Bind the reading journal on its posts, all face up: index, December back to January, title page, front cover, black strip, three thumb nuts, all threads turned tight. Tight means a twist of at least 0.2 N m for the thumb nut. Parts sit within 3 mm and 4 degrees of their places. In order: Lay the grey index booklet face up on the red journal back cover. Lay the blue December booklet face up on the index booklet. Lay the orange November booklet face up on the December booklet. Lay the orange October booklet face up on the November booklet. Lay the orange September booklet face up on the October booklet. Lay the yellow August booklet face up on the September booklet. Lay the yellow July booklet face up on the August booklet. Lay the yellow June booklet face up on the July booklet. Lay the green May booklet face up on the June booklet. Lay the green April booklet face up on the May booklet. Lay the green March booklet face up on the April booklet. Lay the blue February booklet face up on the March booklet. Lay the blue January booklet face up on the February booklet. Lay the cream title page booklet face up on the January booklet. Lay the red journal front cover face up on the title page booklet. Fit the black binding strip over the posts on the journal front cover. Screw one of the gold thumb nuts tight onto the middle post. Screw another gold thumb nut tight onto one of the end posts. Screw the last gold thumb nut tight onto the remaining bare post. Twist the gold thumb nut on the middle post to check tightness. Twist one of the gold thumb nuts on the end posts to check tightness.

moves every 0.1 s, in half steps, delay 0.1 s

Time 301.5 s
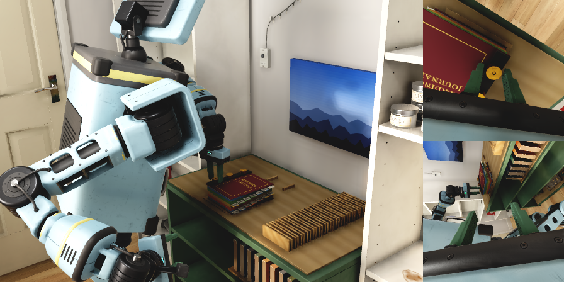C520 R475660493536531588515591462060e394611479 L498684642500600500407500538033e457592696

L502500499499382498500
L500500500500384500500e489518506
L498500501500384500500
L498500501500384500500
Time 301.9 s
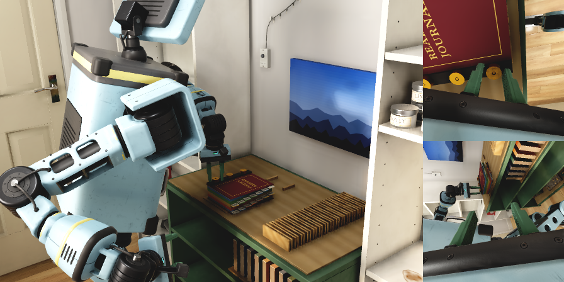C520 R475660493536531588515591462060e394611479 L498684642500600500412500453033e455597697

L500500500499382498500e490518503
L500500500500382500500
L500500500500382500500
L500500500500384500500e490518501
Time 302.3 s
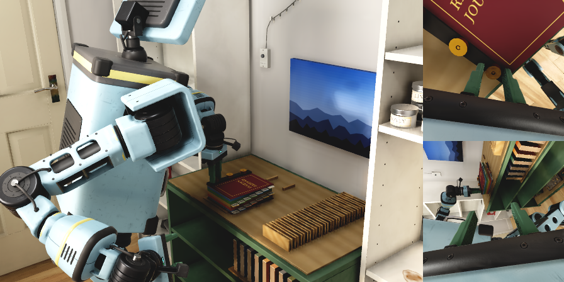C520 R475660493536531588515591462060e394611479 L498684642500600500470500405033e453602698

L500500500500384500500
L500500500500382500500
L500502500500384500500e492520501
L500500500500384500500
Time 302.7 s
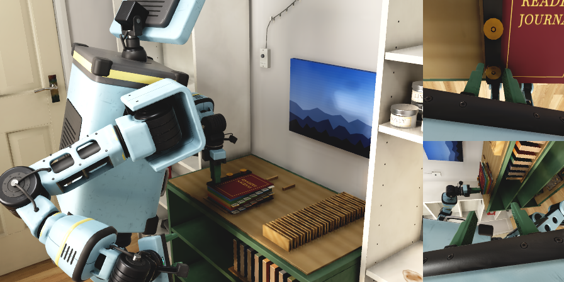C520 R475660493536531588515591462060e394611479 L498684642500600500554500416033e450606698

L500500500500384500500
L500500500500384500500e491518499
L500500500500384500500
L500500500500384500500
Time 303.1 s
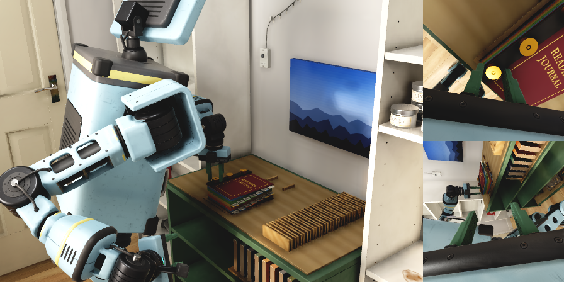C520 R475660493536531588515591462060e394611479 L498684642500600500599500488033e448610698

L497502499500390500500e491518497
L500500500500432500500
L502498499500476500500
hold
